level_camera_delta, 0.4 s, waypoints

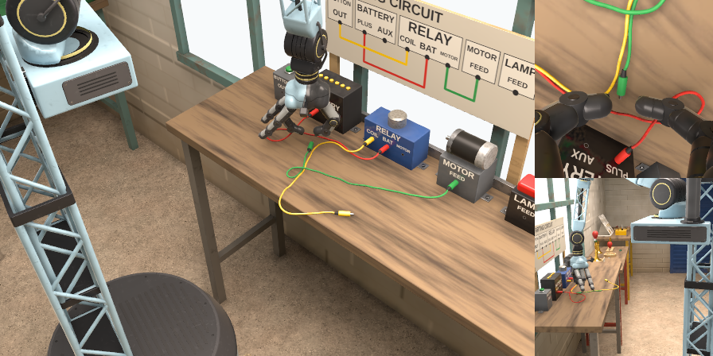R 33 1057 1373, 0 100 3, -98 -1 20, 23, tips 0 -24 158, 30 119 162, 0 22 161, -30 124 157. Base. Camera 1114, -5 66 75, 100 7 0

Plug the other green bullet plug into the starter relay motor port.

R499505500500499500499t500499500i500505494m500500500r500500500 B500500500
